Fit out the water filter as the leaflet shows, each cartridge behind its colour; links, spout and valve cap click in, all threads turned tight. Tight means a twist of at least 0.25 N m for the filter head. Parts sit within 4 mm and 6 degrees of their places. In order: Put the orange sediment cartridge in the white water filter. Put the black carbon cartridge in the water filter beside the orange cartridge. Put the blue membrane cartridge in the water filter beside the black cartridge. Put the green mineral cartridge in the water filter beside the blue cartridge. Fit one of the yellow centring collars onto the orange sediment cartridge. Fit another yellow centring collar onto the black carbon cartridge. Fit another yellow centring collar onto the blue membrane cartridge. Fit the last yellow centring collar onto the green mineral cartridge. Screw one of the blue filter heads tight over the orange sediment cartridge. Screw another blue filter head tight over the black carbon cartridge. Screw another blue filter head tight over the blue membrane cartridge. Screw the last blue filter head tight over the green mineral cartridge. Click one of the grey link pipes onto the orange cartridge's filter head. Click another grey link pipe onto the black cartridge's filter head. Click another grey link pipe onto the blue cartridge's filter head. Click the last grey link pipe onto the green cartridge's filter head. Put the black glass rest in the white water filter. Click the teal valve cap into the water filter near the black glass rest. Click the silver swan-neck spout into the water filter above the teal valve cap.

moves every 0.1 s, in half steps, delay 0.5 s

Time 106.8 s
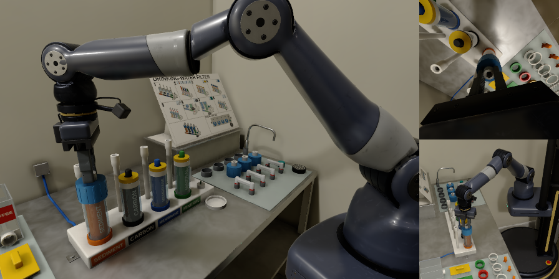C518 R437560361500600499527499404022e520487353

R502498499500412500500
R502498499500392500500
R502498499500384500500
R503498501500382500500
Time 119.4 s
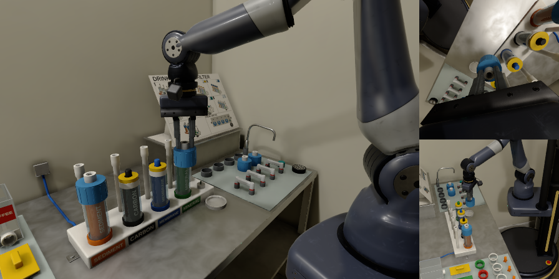C518 R482551387500600500404500473022e556462359

R472526492501486502500
R493516498
R502504499500500500500
hold
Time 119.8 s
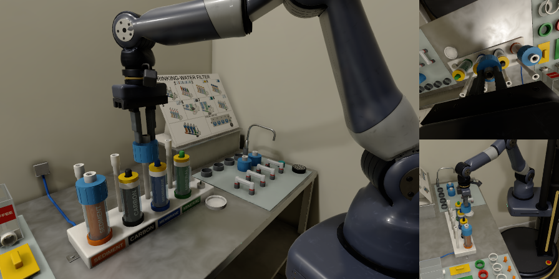C518 R460545379500600500435500424022e540470359

hold
R502512499
R502526499
R502532499
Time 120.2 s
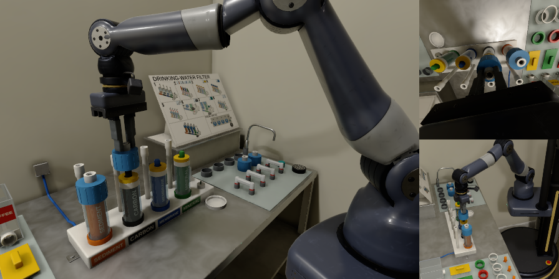C518 R451549377500600500448500415022e533475359

R503530501
R504528501
R503520501500504500500
R502510499500528500500
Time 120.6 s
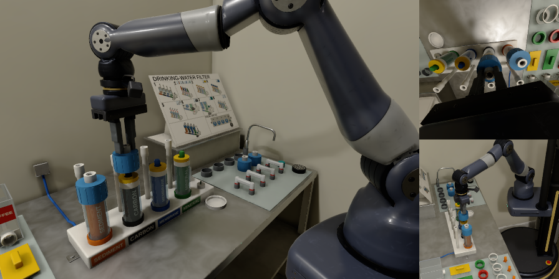C518 R451551377500600500448500415022e532475359

R502502499500556500500
R500500500500584500500
R500500500501602502500
R502500499501610502500
